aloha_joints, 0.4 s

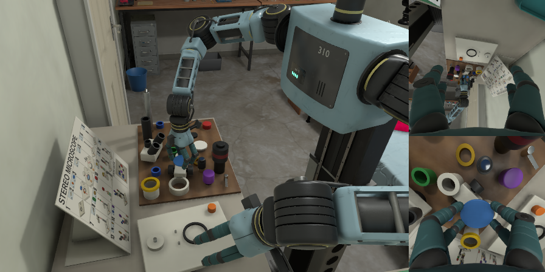R joints 69 55 -105 108 -113 64 125, 396 -229 110, -1 0 -100, -40 91 0, 44, tips 19 -30 131, 19 31 131, -19 32 131, -19 -31 131. L joints 117 79 -121 107 -57 68 25, 444 274 347, 6 -54 -84, 99 12 0, 112, tips 19 66 131, 19 -66 131, -19 -66 131, -19 66 131. Torso joints 855. Base. Camera 623 567 811, -29 -75 -59, -93 36 1
[2.035, 1.384, -2.115, 1.867, -0.997, 1.178, 0.440, 1.00, 0.019, 0.066, 0.131, 0.019, -0.066, 0.131, -0.019, -0.066, 0.131, -0.019, 0.066, 0.131, 1.209, 0.968, -1.830, 1.878, -1.966, 1.122, 2.183, 0.40, 0.019, -0.030, 0.131, 0.019, 0.031, 0.131, -0.019, 0.032, 0.131, -0.019, -0.031, 0.131, 0.855, 0.000, 0.000, 0.000]

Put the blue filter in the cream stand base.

[2.035, 1.385, -2.115, 1.868, -0.997, 1.178, 0.439, 1.00, 0.019, 0.066, 0.131, 0.019, -0.066, 0.131, -0.019, -0.066, 0.131, -0.019, 0.066, 0.131, 1.203, 0.580, -1.825, 1.668, -1.947, 1.159, 2.171, 0.26, 0.018, -0.022, 0.129, 0.019, 0.017, 0.128, -0.019, 0.018, 0.128, -0.019, -0.018, 0.128, 0.856, 0.000, 0.000, 0.000]
